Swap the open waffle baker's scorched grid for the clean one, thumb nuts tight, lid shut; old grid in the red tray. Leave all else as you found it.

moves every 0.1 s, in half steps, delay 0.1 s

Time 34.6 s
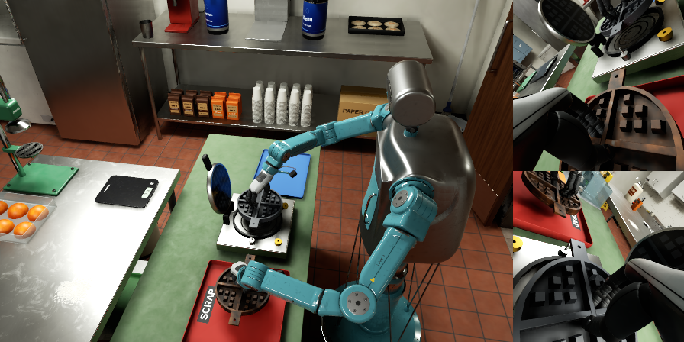C539 R494776534498600500419498442018t515531624i520561624m504567625e567737596 L481783443497600501553502415017t515468624i520438624m505434625e560732397

R491510472 L496522470
R494506480 L498514479
L501506489
R501498498
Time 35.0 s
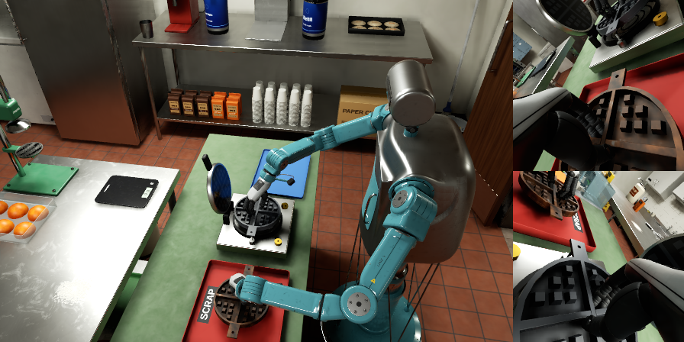C539 R492779529497600500419498442018t515531624i520561624m504567625e566738592 L480788437497600501553502415017t515468624i520438624m505434625e560733397

hold
hold
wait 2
R502494501t499526490i501486495m500489495 L502494501
hold
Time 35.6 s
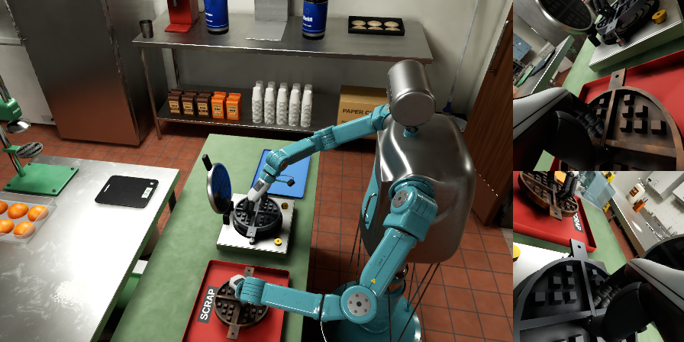C539 R492779529497600500419498442018t515531624i520561624m504567625e566738592 L480788437497600501553502415017t515468624i520438624m505434625e560733397

L502494501
hold
R502496501
hold
L498500508
L495508524500498500500
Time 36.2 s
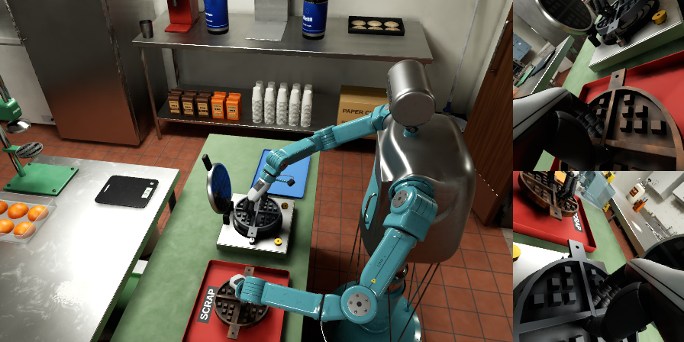C539 R492779529497600500419498442018t515531624i521561625m504567625e566738592 L480788437497600501553502415017t515468624i520438624m505434625e560733397

L494510528501496498500
L497502516t500475490i501516494m499512495
hold
hold
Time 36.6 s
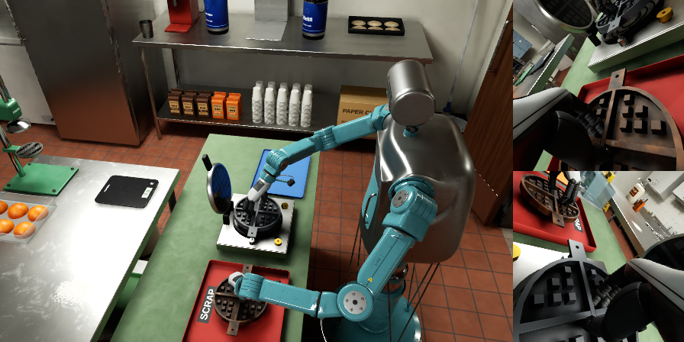C539 R492779529497600500419498442018t515531624i521561625m504567625e566738592 L479790441498600501554502416017t515469624i520438624m504434625e559735400

hold
R501502498 L501504498499500502500t500474490i500515495
R501508498499502497500 L501510498
L501508498
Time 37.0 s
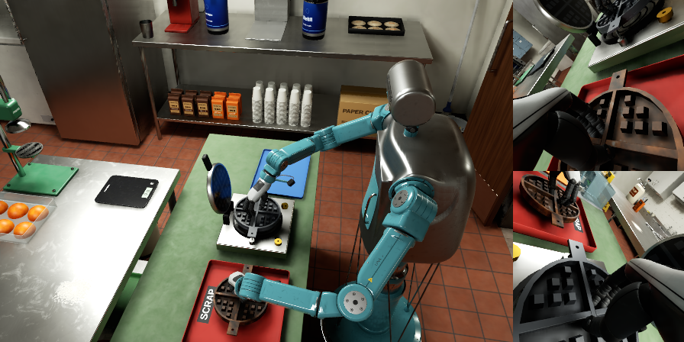C539 R492780529497600500419498442018t515531624i521561625m504567625e566739591 L479791441498600501554502416018t515469624i521438625m504435625e559735400

R502498501498502499500
hold
hold
L502496501
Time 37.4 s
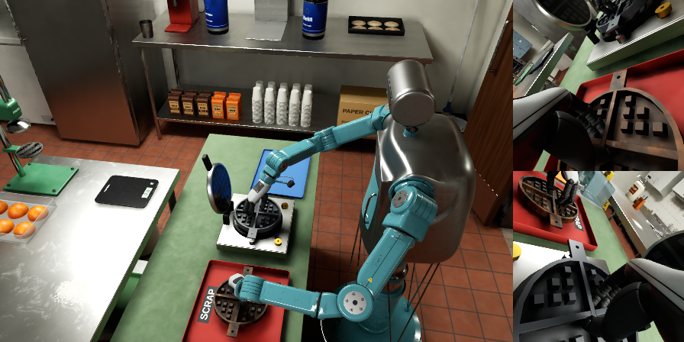C539 R493781529498600499418498443018t515531624i521561625m504567625e566739591 L479792441498600501554502416018t515469624i521438625m504435625e559735400

R498496499 L502498501
R498500499 L502502501
R500502500 L500504500
R500506500 L500506500
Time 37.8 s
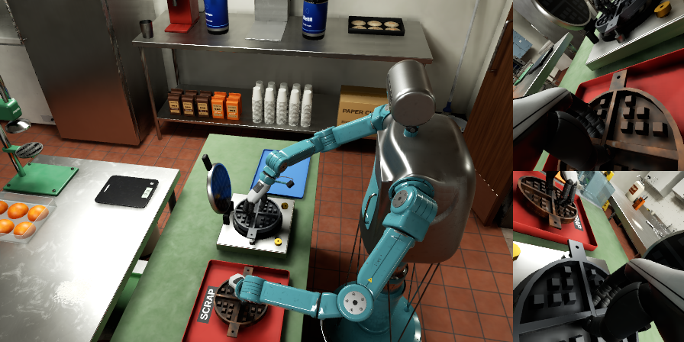C539 R492782528498600499418498443018t515531624i521561625m504567625e566739591 L479794441498600501554502416018t515469624i521438625m504435625e559736400

R500508500 L500504500
R502508501 L502504501
R502508501 L502504501
R502506501 L500506500
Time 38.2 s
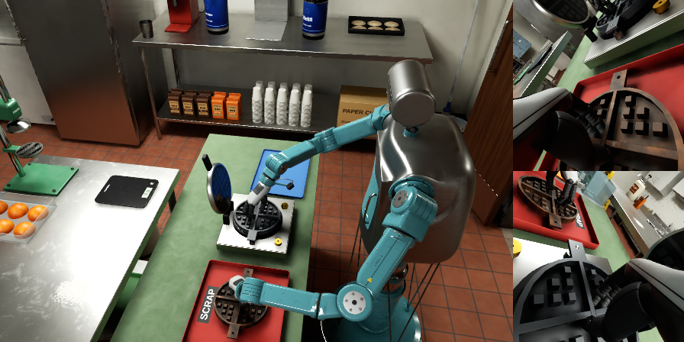C539 R492784529498600499418498443018t515531624i521561625m504567624e567740591 L479796441498600501554502416018t515469624i521438625m504435625e559737401

R501506498 L500506500
R500508500 L500504500
R502506501 L502504501
R502504501 L502502501
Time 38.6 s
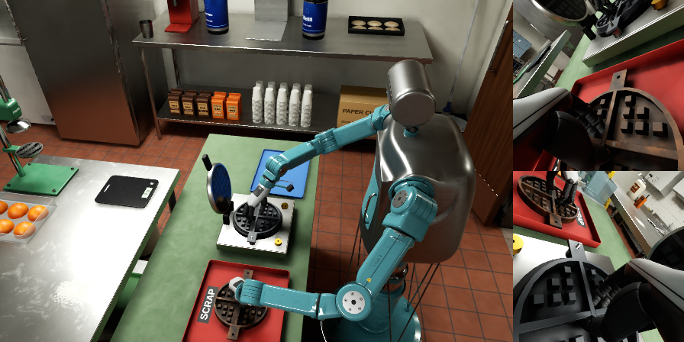C539 R492786528498600499418498443018t515531624i521561625m504567624e567741590 L479798441498600501554502416018t515469624i521438625m504435625e559737402

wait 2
R500496500
hold
R500500500t500522493i500489497m500490496 L500500500t500478492i500512496m500510496
Rt500508498i500496499m500496499 Lt500492498i500505499m500504499
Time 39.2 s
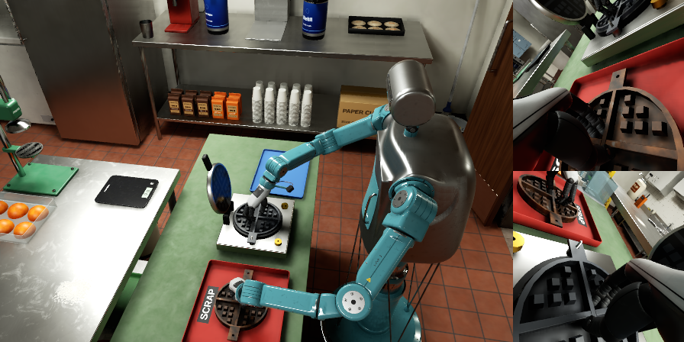C539 R492787528498600499418498443018t515531624i521561625m504567624e567741590 L479798441498600501554502416018t515469624i521438625m504434625e559738402

R502500501500498500500t500499500i500501500m500501500 Lt500501500i500499500m500499500
Ri500501500m500501500 Lt500501500i500499500m500499500
R502500501500500500500t500499500i500502500m500502500 Lt500501500i500498500m500498500
R500496500t500498500i500502500m500502500 L503492499t500501500i500498500m500498500e497490492
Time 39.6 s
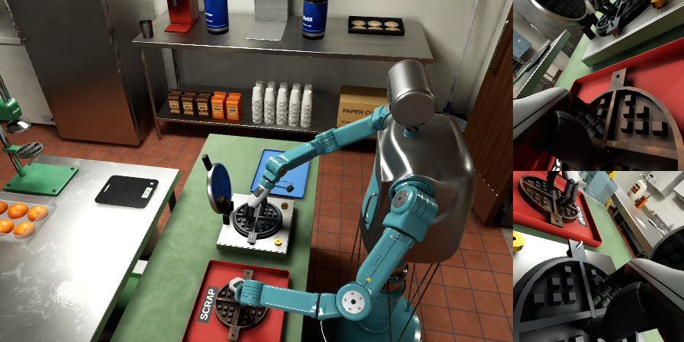C539 R492787528498600499418498442022t515529624i520563625m504568625e567741590 L479798441497600501554502416022t515472624i521437625m504433625e559738402

R500490500t500495500i500506500m500505500 L503480499t500505500i500495500m500495500
R500482500t500494500i501507500m500506500 L500458500t500506500i500494500m500494500
R502478501i501505500m500503500 L500438500t500504500m500497500
R504470502t500498500m500499500 L504422506m500501500
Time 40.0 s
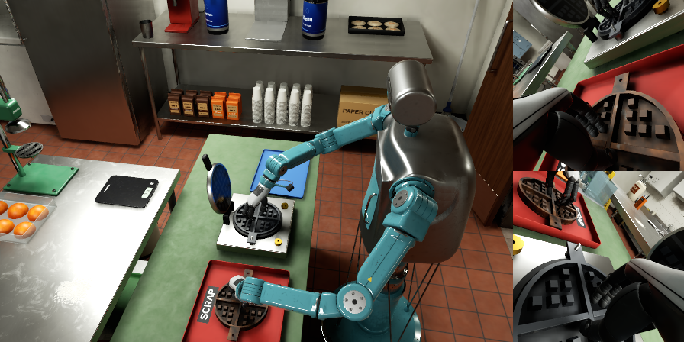C539 R492784528498600499418498442033t515524624i521569625m504574625e567740591 L479792441497600501554502416032t515477624i521431625m504427625e559734399

R506460505m500497500 L509416515500498500500
R521464516t500501500m500497500e504488530 L522438539500484500500
R536478527501500498500 L537470563501470498500
R545492536 L547492579501464498500
